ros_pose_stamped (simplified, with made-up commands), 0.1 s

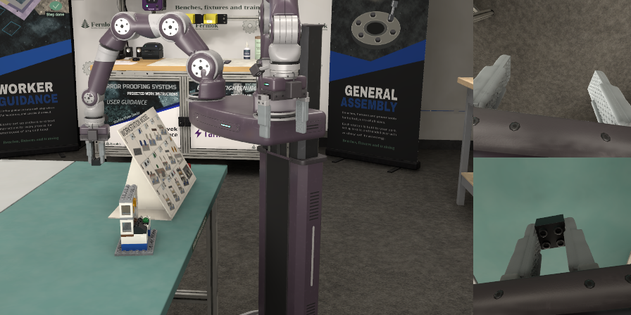R 337 -478 846, 0 -2 -100, -84 54 -1, 30. L 219 417 1089, 0 1 -100, -100 2 0, 94. Base. Camera 1051 1455 1360, -54 -80 -25, -83 56 0
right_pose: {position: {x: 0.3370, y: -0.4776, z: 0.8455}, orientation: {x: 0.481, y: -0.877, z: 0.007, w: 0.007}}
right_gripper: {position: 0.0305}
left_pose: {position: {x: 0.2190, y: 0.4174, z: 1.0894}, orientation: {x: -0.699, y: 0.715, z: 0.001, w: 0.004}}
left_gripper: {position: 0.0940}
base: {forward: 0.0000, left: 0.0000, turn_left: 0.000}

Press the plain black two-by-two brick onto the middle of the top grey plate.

right_pose: {position: {x: 0.3737, y: -0.4204, z: 0.8555}, orientation: {x: 0.484, y: -0.875, z: 0.004, w: 0.002}}
right_gripper: {position: 0.0000}
left_pose: {position: {x: 0.2191, y: 0.4179, z: 1.0892}, orientation: {x: -0.699, y: 0.715, z: 0.000, w: 0.004}}
